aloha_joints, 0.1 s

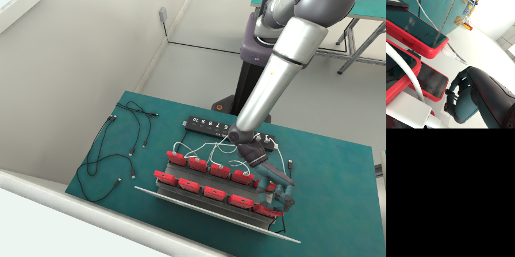R joints -7 58 -16 91 -50 -71 -53, 723 98 205, 98 13 -14, -13 99 -3, 2, tips 17 34 107, 18 57 109, 7 45 63, -10 43 56, -22 42 51. Torso joints 744. Base. Camera 793 -87 754, -42 -18 -89, -29 96 -6
[-0.124, 1.014, -0.287, 1.595, -0.879, -1.244, -0.929, 0.02, 0.017, 0.034, 0.107, 0.018, 0.057, 0.109, 0.007, 0.045, 0.063, -0.010, 0.043, 0.056, -0.022, 0.042, 0.051, 0.744, 0.000, 0.000, 0.000]

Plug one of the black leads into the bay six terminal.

[-0.131, 1.033, -0.288, 1.606, -0.836, -1.270, -1.033, 0.00, 0.020, 0.054, 0.094, 0.023, 0.038, 0.095, 0.007, 0.045, 0.063, -0.010, 0.044, 0.055, -0.022, 0.042, 0.051, 0.744, 0.000, 0.000, 0.000]
